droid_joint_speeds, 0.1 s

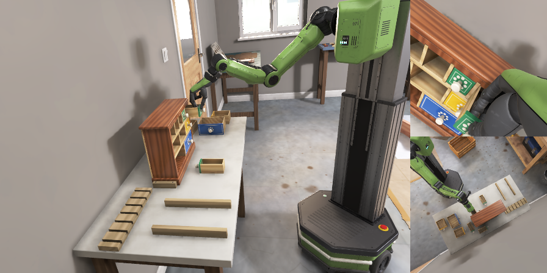R joints 40 22 77 -83 29, 661 -381 245, 6 -1 -100, 80 -60 5, 2, tips 16 38 124, 23 56 126, 6 55 125, -10 40 59. Torso joints 785. Base. Camera 1250 708 663, -44 -79 -42, -84 52 -11

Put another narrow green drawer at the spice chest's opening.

[0.03, 0.00, -0.05, 0.02, -0.01, 1.00, 0.000, 0.000, 0.000, 0.000, 0.000, 0.000, 0.000, 0.000, 0.000, 0.000, 0.000, 0.000, 0.000, 0.000, 0.000, 0.00]
